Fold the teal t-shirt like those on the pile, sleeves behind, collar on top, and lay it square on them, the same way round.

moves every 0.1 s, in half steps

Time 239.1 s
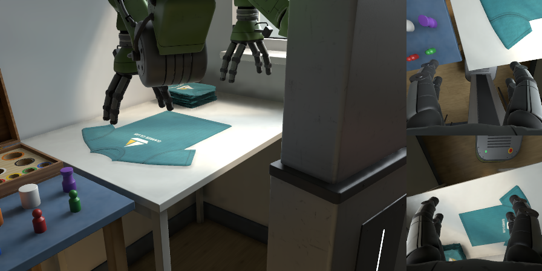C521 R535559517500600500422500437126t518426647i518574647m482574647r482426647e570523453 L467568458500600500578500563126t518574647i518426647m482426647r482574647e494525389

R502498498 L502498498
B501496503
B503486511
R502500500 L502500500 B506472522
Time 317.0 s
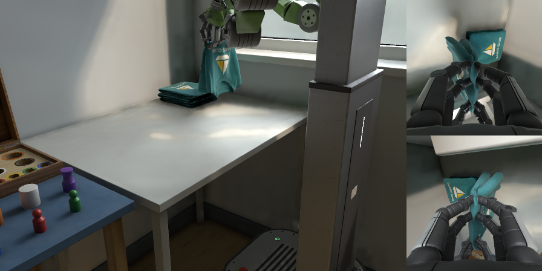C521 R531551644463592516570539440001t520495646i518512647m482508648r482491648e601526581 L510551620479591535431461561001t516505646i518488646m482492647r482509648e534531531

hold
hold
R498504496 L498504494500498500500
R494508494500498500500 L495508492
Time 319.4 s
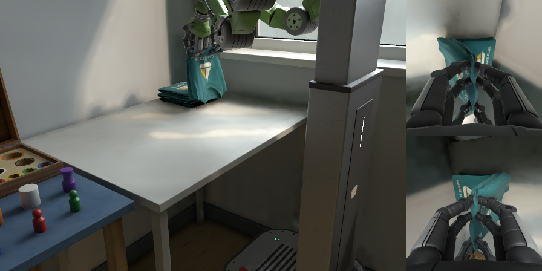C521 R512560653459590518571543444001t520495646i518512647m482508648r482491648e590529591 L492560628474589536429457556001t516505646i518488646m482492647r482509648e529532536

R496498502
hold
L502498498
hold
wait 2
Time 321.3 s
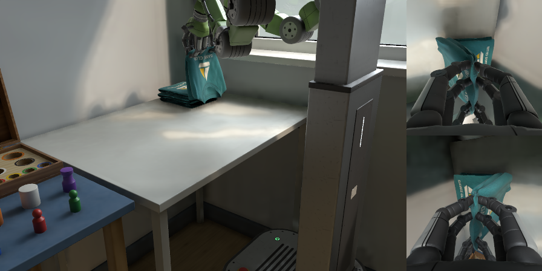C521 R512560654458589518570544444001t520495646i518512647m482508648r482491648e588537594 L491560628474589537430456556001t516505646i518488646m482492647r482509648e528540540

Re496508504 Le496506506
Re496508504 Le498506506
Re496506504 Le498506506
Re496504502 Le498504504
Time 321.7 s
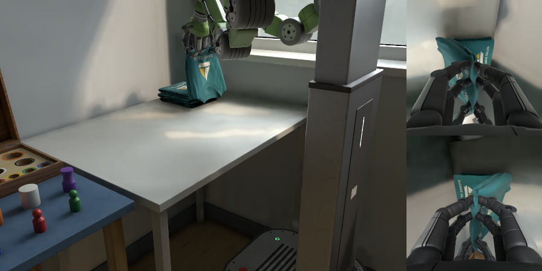C521 R512560654459589518571544444001t520495646i518512647m482508648r482491648e587538594 L491560628474589537430456556001t516505646i518488646m482492647r482509648e527541540

Re498504502 Le498502504
Re498502502 Le498502504
Re498502502 Le498502504
Re498502502 Le498502502
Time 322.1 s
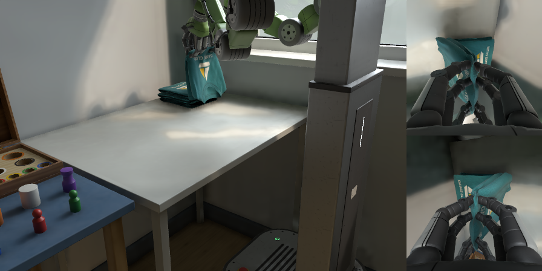C521 R512560654458589518571544444001t520495646i518512647m482508648r482491648e587539595 L491560628474589537430456556001t516505646i518488646m482492647r482509648e527542541

Re496510504 Le498508506
hold
hold
hold
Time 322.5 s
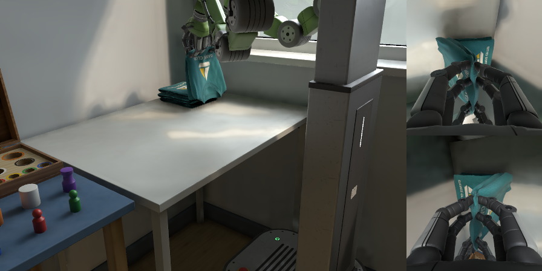C521 R512560654458589518571544444001t520495646i518512647m482508648r482491648e587540595 L491560628474589537430456556001t516505646i518488646m482492647r482509648e527543541

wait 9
L502496498
hold
L500498498
hold
hold
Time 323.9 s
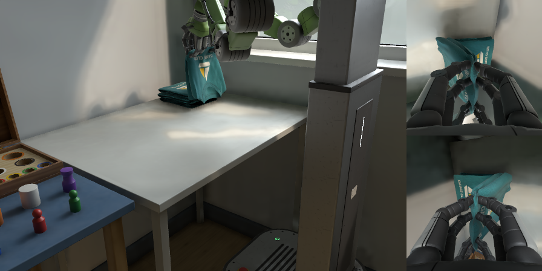C521 R512560654458589518571544444001t520495646i518512647m482508648r482491648e587540595 L491560628474589537430456556001t516505646i518488646m482492647r482509648e527543541

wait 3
R498502500 L498502500
R494504502 L494504502
R492506505 L492506505
R490506507 L490508505
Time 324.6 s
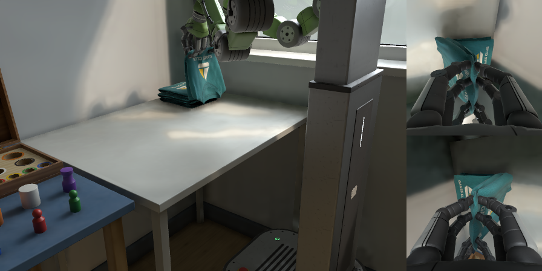C521 R511561654458589518571544444001t520495646i518512647m482508648r482491648e586540596 L490561629474589537430456556001t516505646i518488646m482492647r482509648e527543542

R490508507 L490510507
R488510507500500500500 L488508507500500498500
R488510507 L489508509
R487510509500500498500 L487512509
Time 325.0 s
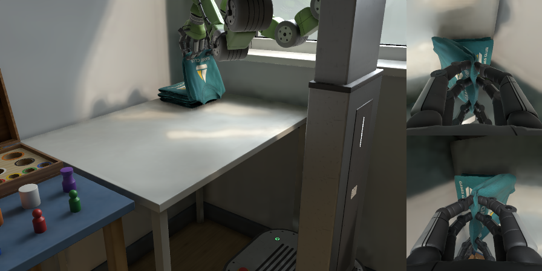C521 R508563657459589517571544444001t520495646i518512647m482508648r482491648e584540597 L488563631475590536430457557001t516505646i518488646m482492647r482509648e525542544

R487512509 L487512509
R487512511 L485512509500498500500
R485512511500500500500 L485514511
R485514511 L485514511
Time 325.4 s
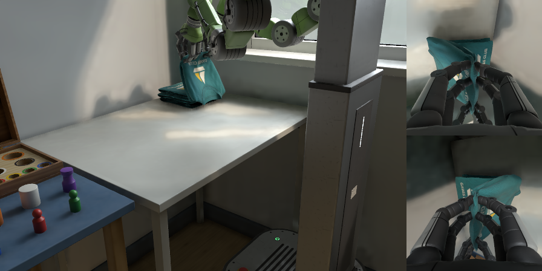C521 R505566659460590517571543444001t520495646i518512647m482508648r482491648e581540600 L485566633475590536429458556001t516505646i518488646m482492647r482509648e524542545

R483516511 L485514511500500498500
R483514513500500500500 L483514511
R483514513 L481514513
R483514513500500498500 L483516513500500500500
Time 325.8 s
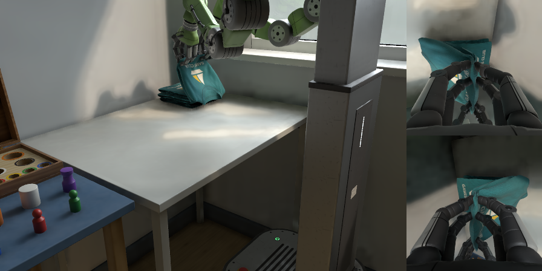C521 R501570663460590517571542443001t520495646i518512647m482508648r482491648e579540602 L481570637476590535429459557001t516505646i518488646m482492647r482509648e522541548

R483516513 L483514513
R481516513498498500500 L481516513500500498500
R481516513 L481516513
R481514513500500500500 L481516513500498498500
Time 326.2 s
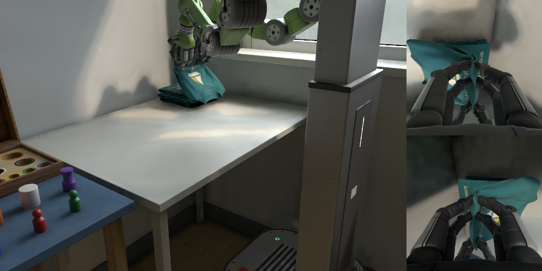C521 R498573665461591515572540443001t520495646i518512647m482508648r482491648e575539605 L477573640476591535429460557001t516505646i518488646m482492647r482509648e519540550

R483516513500500498500 L481516513
R481516513 L481514513500500500500
R481516513 L481516513500500500500
R483516513500500500500 L483516513
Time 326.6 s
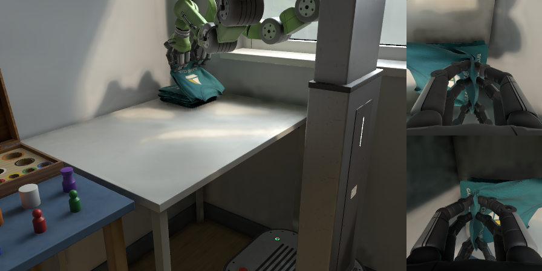C521 R493577669462591515572539443001t520495646i518512647m482508648r482491648e572538608 L473577643477591534428461557001t516505646i518488646m482492647r482509648e517538554

R483516513 L483516513
R483516511 L483516511
R483516511 L483516511
R485516511 L485516511
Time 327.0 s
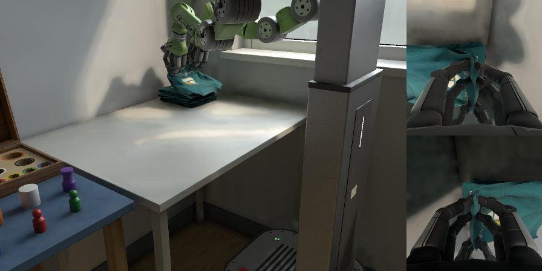C521 R489581672462591514572539443001t520495646i518512647m482508648r482491648e569537611 L469581647477591534428461557001t516505646i518488646m482492647r482509648e515536556

R485516511 L485516511
R485516511 L485518509
R487514509 L485514509
R487514509 L487514509
